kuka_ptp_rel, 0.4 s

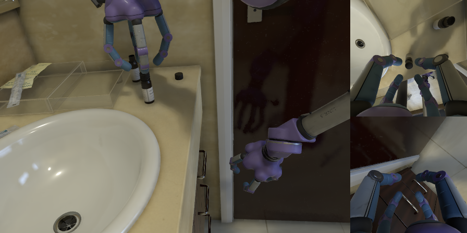R joints 21 -9 22 118 25 107, 572 -184 441, 48 -16 -86, -35 87 -35, 60, tips 0 -40 179, 40 0 179, 0 40 179, -40 0 179. L joints 56 -17 44 35 -125 -156, 741 61 918, 0 0 -100, 84 -54 0, 54, tips 0 36 179, 37 0 179, 0 -37 179, -37 0 179. Camera 202 471 1161, 62 -58 -53, -72 -68 -11

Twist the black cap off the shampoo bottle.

R: PTP_REL {A1 -0.34, A2 0.04, A3 -0.10, A4 -2.87, A5 -0.88, A6 0.94}
R: GRIP(59.9)
L: PTP_REL {A1 -0.03, A2 -0.07, A3 -0.44, A4 -0.45, A5 0.61, A6 -2.17}
L: GRIP(52.5)
L: SET_thumb({thumb_x 0.0, thumb_y -1.6, thumb_z 0.0})
L: SET_index({index_x -2.2, index_y 0.0, index_z -0.1})
L: SET_middle({middle_x 0.0, middle_y 2.2, middle_z -0.1})
L: SET_ring({ring_x 2.2, ring_y 0.0, ring_z -0.1})
